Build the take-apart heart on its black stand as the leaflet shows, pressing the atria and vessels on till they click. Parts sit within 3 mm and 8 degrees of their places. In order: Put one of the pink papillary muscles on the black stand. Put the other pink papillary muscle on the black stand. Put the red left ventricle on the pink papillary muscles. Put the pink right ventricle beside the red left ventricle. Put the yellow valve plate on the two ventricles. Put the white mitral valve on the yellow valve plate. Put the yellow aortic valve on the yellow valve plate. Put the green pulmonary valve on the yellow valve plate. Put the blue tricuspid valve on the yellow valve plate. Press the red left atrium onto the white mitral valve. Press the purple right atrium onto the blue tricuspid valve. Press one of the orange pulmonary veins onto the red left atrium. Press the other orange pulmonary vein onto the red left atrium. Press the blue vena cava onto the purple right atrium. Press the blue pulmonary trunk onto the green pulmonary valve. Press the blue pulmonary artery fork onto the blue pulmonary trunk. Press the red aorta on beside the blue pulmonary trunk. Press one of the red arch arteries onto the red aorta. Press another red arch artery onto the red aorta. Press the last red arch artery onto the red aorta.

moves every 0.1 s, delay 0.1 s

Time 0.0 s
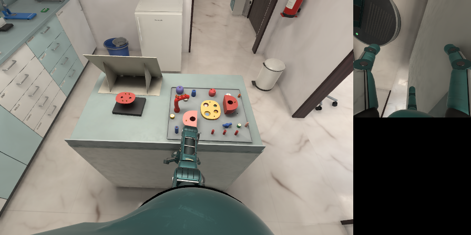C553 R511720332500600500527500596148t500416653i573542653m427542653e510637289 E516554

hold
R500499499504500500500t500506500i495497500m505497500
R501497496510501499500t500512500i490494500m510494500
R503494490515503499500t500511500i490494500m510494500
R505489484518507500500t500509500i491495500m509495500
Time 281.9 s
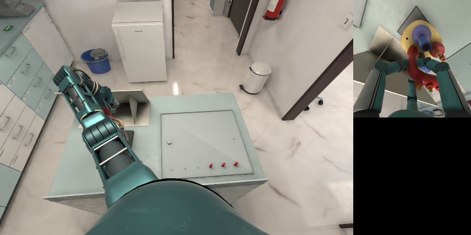C554 R422653369487598512404490476019t500483651i516509652m485508652e453601306 E495554

R500502500
R500503500
R500502500
R500503499
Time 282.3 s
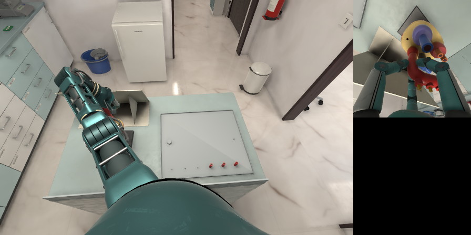C554 R422654369487598512403490476019t500483651i516509652m485508652e453601306 E495554

Ri470482477m529485479
Ri470482477m529485479
Ri470482477m529485479
Ri470481477m529485479
R500500500i470481477m529485479
R500502500i470481477m529485479
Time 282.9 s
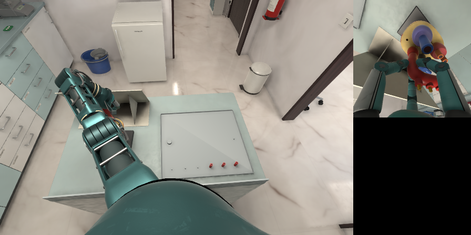C554 R422655369487598512403490476019t500483651i516509652m485509651e453601306 E495554

R500503500i470481477m529485479
R500504500i470481477m529485479
R501504500i470481477m529485479
R501504500i470481477m529485479
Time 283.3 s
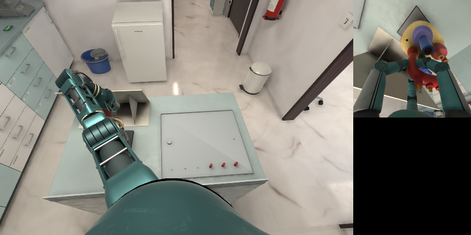C554 R422656369487598512403490476019t500483651i516509652m485509652e453601306 E495554

R500504500i470481477m529485479
R500504500i470481477m529485479
Ri470481477m529485479
Ri470481477m529485479
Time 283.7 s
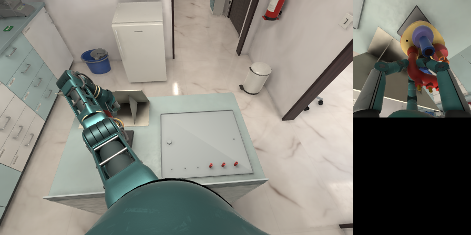C554 R422657369487598513403490476019t500483651i516509652m485509651e453601306 E495554

Ri470481477m529485479
Ri470481477m529485479
R500502500i470481477m529485479
R500501500t500517491i476485483m523488485
Rt500506498i491495496m509496496
Rt500499500i501500500m499500500
Rt500499500
Rt500498500i501501500m499501500
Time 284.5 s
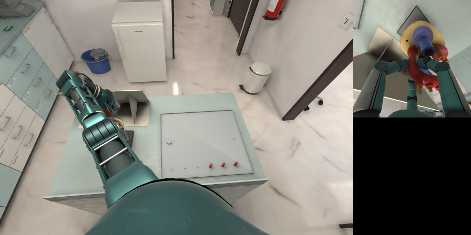C554 R422657369487598513403490476022t500482652i518510652m484509652e453601306 E495554

Rt500498500i501501500m499501500
Rt500494500i504503500m494503500
Rt500487500i510506500m489507500
hold
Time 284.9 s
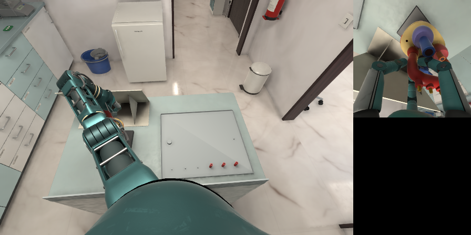C554 R422658369487598512403490476030t500477652i521512652m480511652e453601306 E495554

hold
Rt500497500
Rt500499501
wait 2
R500492500
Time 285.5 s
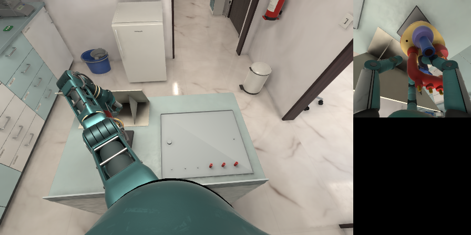C554 R422658369487598512403490476050t500467652i529517652m472516652e453601306 E495554

R500483500
R501473500
R501469500
R503476499506500503500
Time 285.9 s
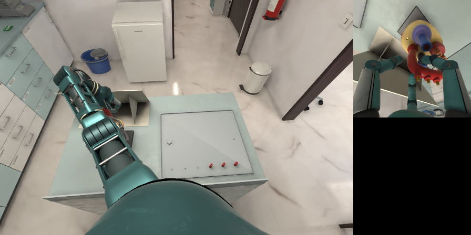C554 R422653369487598512403490476050t500467653i529517652m471516652e453601306 E495554

R505488496512500507500
R508495492515500509500
R515496488516500510500
R523497483516500510500
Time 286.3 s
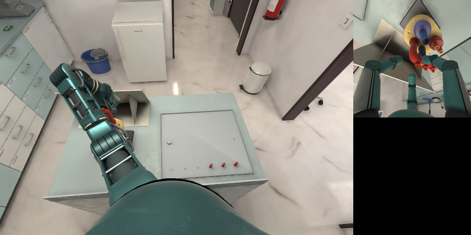C554 R423644368479594526404486474050t500467653i529517652m471516652e457612301 E495554

R531498480516501510500t500504500i498499500m502499500
R543499477514501507500t500509500i493496500m507496500
R553500475510501504500t500512500i490494500m510494500
R559502477506501501500t500505500i491495500m509495500
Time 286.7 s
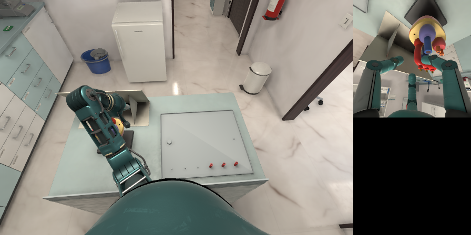C554 R433643362468584544406479471047t500469653i528516652m472516652e470631287 E495554

R561505482502501498500t500505500i496498500m504498500
R562508488499501495500t500502499
R561510493497502493500t500507497i494497497m506497497
R562513498495502492500t500501500i498499500m501499500
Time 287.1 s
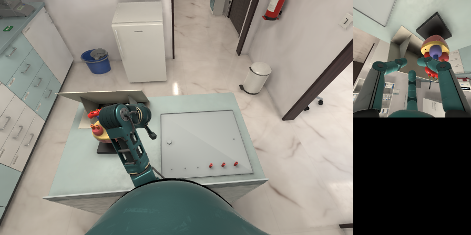C554 R461644353469580551406482471027t500479653i519511652m481511652e484641277 E495554

R561516502492502491500t500503499i496497498m504497498
R560519505489503491500t500506498i492496497m508496497
R559521506488504491500t500498501i501501501m499501501
R558524506487504491500t500496502
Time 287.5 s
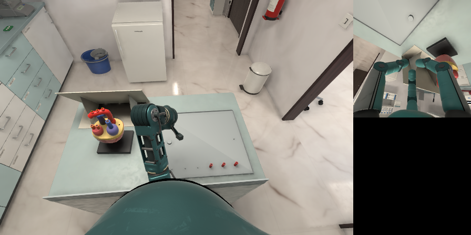C554 R487651353480588542404490475016t500483651i514508650m486508650e493643277 E495554

R556527504485505492500
R554529501485506494500
R554532495485507496500
R552533489487509497500
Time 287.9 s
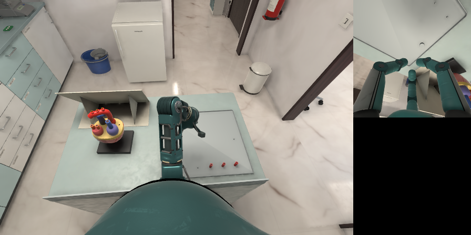C554 R511662354492597524402496483023t500480653i517510652m483510652e500641281 E495554

R550534483488511498500
R546535476491513499500
R543535471493515499500
R541534467495516498500
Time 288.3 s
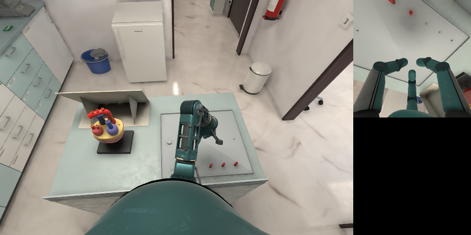C554 R532677346496600507400496499024t500480653i517510652m483510652e507641281 E495554

R539534465496517498500
R536532467497517499500
R534529472498516499500
R530524480499514498500
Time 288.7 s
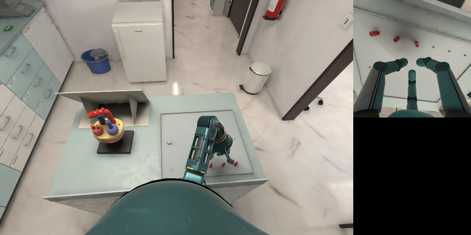C554 R549691333498600502403497523024t500480653i517510652m483510652e511643274 E495554

R526520486499512498500
R520515495499508499500
R514511500499505499500
R507505502
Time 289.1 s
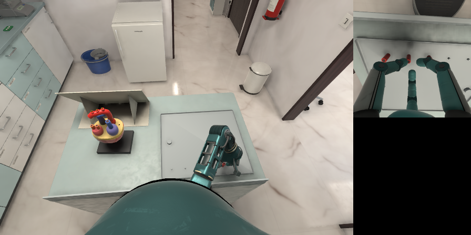C554 R560700326499600500408499539024t500480653i517510652m483510652e515643274 E495554

hold
hold
hold
hold
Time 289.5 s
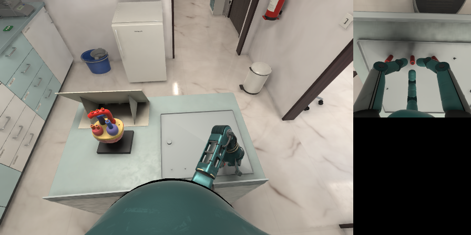C554 R562701327500600500409500541024t500480653i517510652m483510652e516642275 E495554

R499504501
R499509501501500500500
R499512501
R499512500
